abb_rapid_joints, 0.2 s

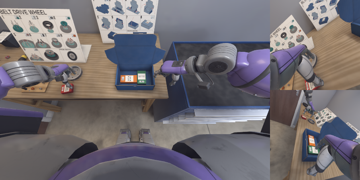R joints 49 73 -58 135 70 -47 -4, 314 -143 142, 3 5 -100, 47 88 6, 49, tips 15 3 124, 15 91 125, 6 43 74, -10 40 66. L joints 15 92 -38 129 30 -47 71, 343 353 99, -3 3 -100, -100 -9 2, 54, tips 15 0 124, 15 -94 125, 6 -43 74, -10 -40 66. Torso joints 525. Base. Head 0 66. Camera 81 0 537, 41 0 -91, 0 -100 0
T_ROB_R: MoveAbsJ [48.8,72.7,-57.7,135.1,70.3,-46.8,-4.4], vmax, fine, tool0;
T_ROB_R: g_MoveTo 49.4;
T_ROB_R: Set_thumb [14.7,2.7,124.3];
T_ROB_R: Set_index [15.2,90.8,125.3];
T_ROB_R: Set_middle [6.5,43.4,73.9];
T_ROB_R: Set_ring [-9.7,40.0,65.9];
T_ROB_L: MoveAbsJ [15.5,92.3,-37.7,129.4,30.3,-46.7,71.4], vmax, fine, tool0;
T_ROB_L: g_MoveTo 54.1;
T_ROB_L: Set_thumb [14.9,0.4,124.5];
T_ROB_L: Set_index [15.1,-93.9,125.4];
T_ROB_L: Set_middle [6.3,-43.5,73.8];
T_ROB_L: Set_ring [-9.8,-40.0,65.5];
Set_torso [524.9];
Set_base [0.0,0.0,0.0];
Set_head [-0.1,65.8];

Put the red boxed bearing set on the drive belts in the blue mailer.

T_ROB_R: MoveAbsJ [48.9,72.7,-57.7,135.1,70.2,-46.9,-4.4], vmax, fine, tool0;
T_ROB_R: g_MoveTo 49.6;
T_ROB_R: Set_thumb [14.7,3.0,124.3];
T_ROB_R: Set_index [15.2,90.6,125.3];
T_ROB_R: Set_middle [6.5,43.4,74.0];
T_ROB_R: Set_ring [-9.7,40.0,66.0];
T_ROB_L: MoveAbsJ [13.4,96.5,-42.5,126.4,20.5,-42.9,81.0], vmax, fine, tool0;
T_ROB_L: g_MoveTo 55.3;
T_ROB_L: Set_thumb [14.9,0.9,124.5];
T_ROB_L: Set_index [15.1,-94.4,125.4];
T_ROB_L: Set_middle [6.4,-43.5,73.9];
T_ROB_L: Set_ring [-9.8,-40.0,65.6];
Set_base [0.1,0.2,0.0];
